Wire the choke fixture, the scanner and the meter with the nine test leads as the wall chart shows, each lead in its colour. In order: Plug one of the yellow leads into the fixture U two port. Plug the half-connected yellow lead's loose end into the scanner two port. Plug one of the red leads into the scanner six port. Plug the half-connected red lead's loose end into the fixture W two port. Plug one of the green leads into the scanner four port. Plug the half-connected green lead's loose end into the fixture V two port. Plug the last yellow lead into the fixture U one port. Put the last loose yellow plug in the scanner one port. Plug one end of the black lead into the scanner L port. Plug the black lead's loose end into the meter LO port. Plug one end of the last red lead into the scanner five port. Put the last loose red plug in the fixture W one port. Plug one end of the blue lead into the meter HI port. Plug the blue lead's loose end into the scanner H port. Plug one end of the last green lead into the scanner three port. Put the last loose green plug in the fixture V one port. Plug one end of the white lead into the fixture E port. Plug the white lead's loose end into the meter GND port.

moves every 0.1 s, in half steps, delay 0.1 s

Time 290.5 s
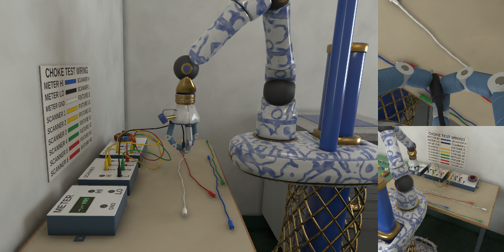C512 R492562459499600505471495596005t500481633i506503633m495503632e557449464

R420460442510502503500e474546444
R408476451510502503500e455558444
R401490461512500504500
R395498467510500503500
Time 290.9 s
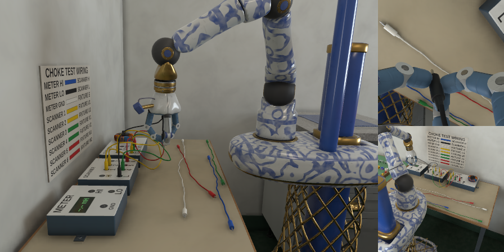C512 R474555447497599513472487595005t500481634i506504633m495503633e547461453

R398508471509500504500
R401526475509500504500
R407546476507500504500
R428570482504498504500
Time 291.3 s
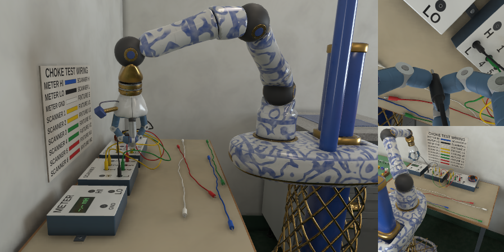C512 R453558441496598521472479594005t500481634i506504633m495503633e530480449

R454588488504498504500
R478586495
R489576499501500503500
R496552503
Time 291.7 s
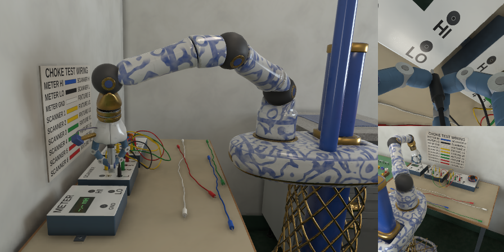C512 R444576439495597524472475593005t500481634i506504633m495503633e523494447

R499530502
R500514500
hold
hold
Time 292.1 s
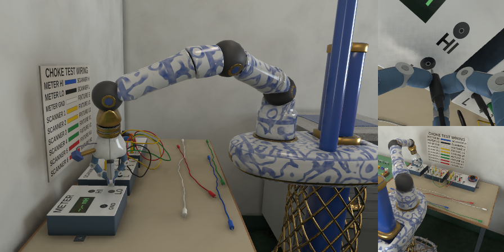C512 R444582439494597524472475593005t500481634i506504633m495503633e522495447

hold
hold
R502502501
R502506501499498502500
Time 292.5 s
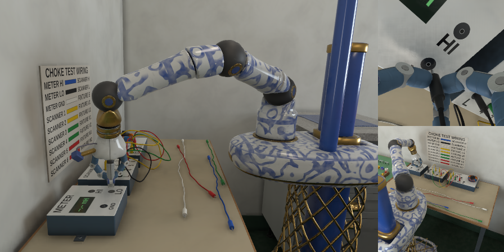C512 R444582439494597524472475593005t500481634i506504633m495503633e522495447

R502508501496498503500
R503506499
R503506499497500501500
R503508499
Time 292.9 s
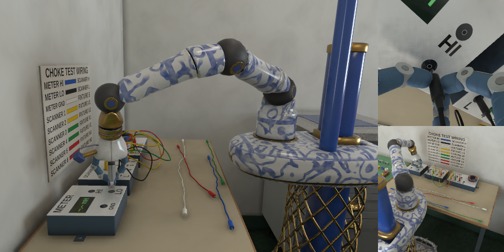C512 R444583439493597522472477593005t500481634i506504633m495503633e523494446

R502508501499500502500
R502508501
R502508501
R499508502
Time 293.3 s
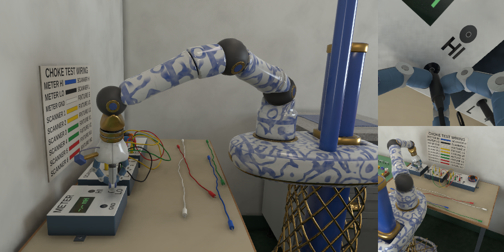C512 R445585439492597522472477593005t500481634i506504633m495503633e524494446

R499508502
R500510500
R500512500
R500512500
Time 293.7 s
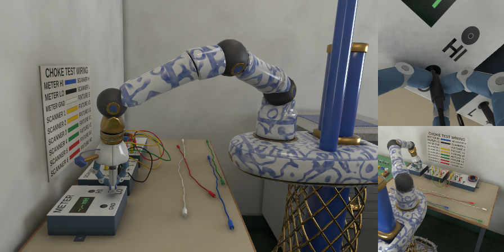C512 R445587439492597521472477593005t500482633i506504633m495503633e523495446

R500510500
R500514500
R500500500
R500496500
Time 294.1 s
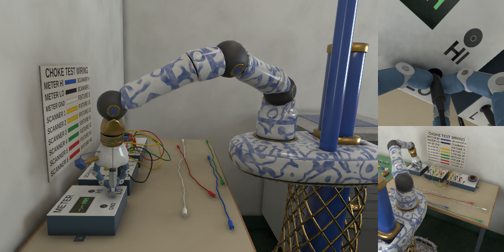C512 R445588439492597521472477593005t500482632i506504633m495504633e523496446

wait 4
Rt500508495i490494492m510494492
Rt500502499i497498498m503498498
Rt500499500i501500500m499500500
Rt500499500i501501500m499501500
Rt500498499i501501499m499501499
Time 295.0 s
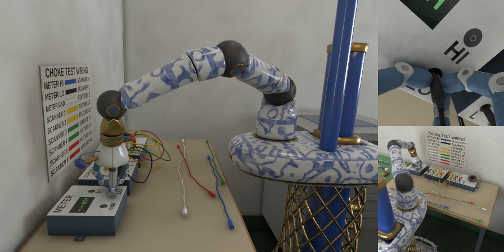C512 R445587439492597522472477593008t500480633i507505634m494504634e523496446

Rt500498499i502501499m498501499
Rt500494500i506503499m493503499
Rt500494500i510505500m489506500
Rt500497500i508504500m491505500
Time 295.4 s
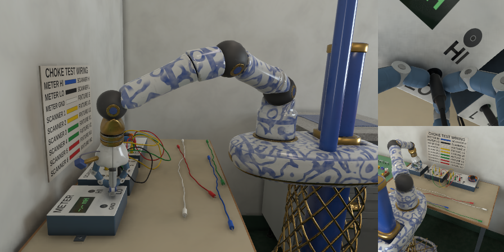C512 R445588439492597522472477593016t500476633i511507633m490506632e523496446

Rt500502500m494503500
Rt500504500
Rt500505500
hold
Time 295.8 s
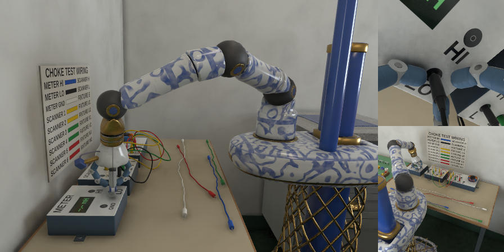C512 R445588439492597522472477593026t500477633i517510633m483510632e523496446

hold
R500498500498500499500
R502496496492500498500
R501494494485500495500
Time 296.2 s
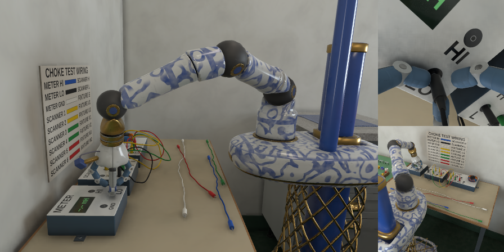C512 R445587439492598520472478594024t500480633i517510633m482510632e523494446

R502488496481500493500
R500480500479500492500
R501478498479500492500
R500482500484500492500t500503500i497498500m503498500
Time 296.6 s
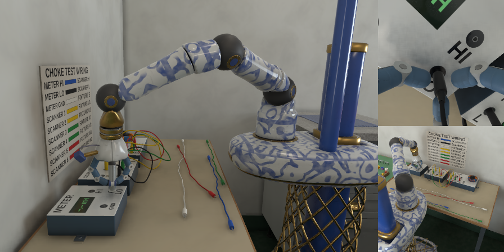C512 R445584437497600506471493596024t500480633i517510633m482510632e520489452

R502490501491500496500t500505500i495497500m504498500
R500496500496500498500m504498500
R500498500498500499500t500504500i495497499m504498500
R499500502t500504500i495497499m504497500
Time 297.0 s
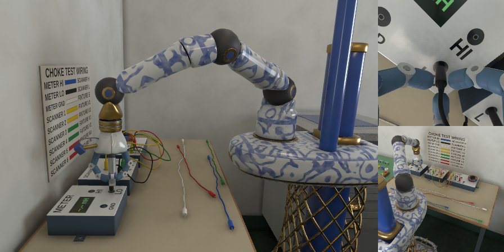C512 R445582437500600500471500596016t500484633i513508633m486508633e519488454

Rt500504500i495497500m504497500
Rt500504500i496498500m504497500
Rt500499500i501500500m505498500
Ri501500499m505498500
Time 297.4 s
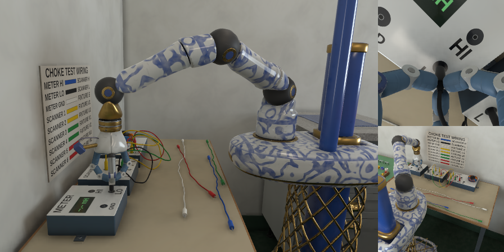C512 R445582437500600500471500596007t500488633i509506633m490505633e519487454

R500504500t500504497i495496496m504498497
Ri493496496m503498496
R500508500m502499497
R500512500
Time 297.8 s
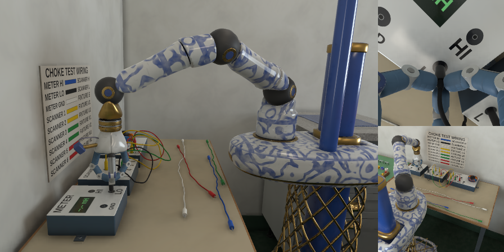C512 R445582437500600500471500596007t500487632i510506633m492505632e519488454

R502514501t500505498i493495496m504498497
R502518501i493494496m505497497
R502520501t500506497i492493495m506497496
R500522500
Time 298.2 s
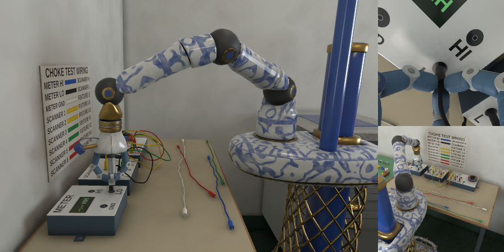C512 R445583437499600500471500596007t500487632i510507632m491505632e519488454

R500520500t500507497i490493494m507496495
R500524500
Rt500508496i489492493m509495494
hold
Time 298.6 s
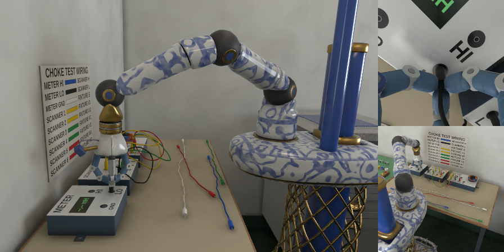C512 R445584437499600499471500596007t500488631i510507632m491505631e519488454

Rt500509496i488491492m510494493
hold
Rt500507497i490493494m508495495
R500520500t500502499i497498499m503498499
R500518500t500499500i500500501m499500500
R500516500t500498500i501501500m499501500
R500512500t500497501i502501501m498501501
R500504500t500497501i503501500m497502501
R502494501t500493501i507503500m493504501
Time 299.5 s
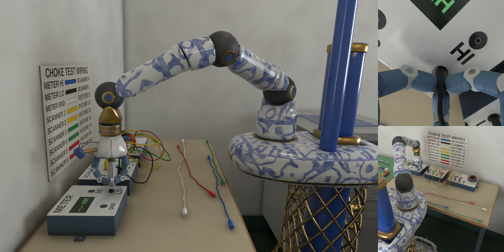C512 R445585437500600500471500596011t500485631i511508632m490506631e518489454

R502486501t500488502i511505500m488507501
R500474500t500490501i510505500m489506501
R500454500
R501434498
